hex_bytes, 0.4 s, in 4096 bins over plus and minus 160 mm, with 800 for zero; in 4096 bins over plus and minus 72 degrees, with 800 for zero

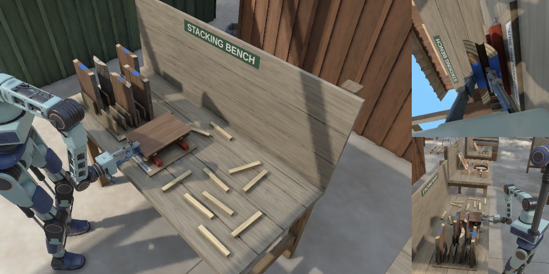R -313 1064 1039, 73 -1 68, 1 100 1, 31. Base. Camera 1144, 1 69 72, 100 -1 0

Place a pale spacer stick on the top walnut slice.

8C671163B7548017FDC59800800800
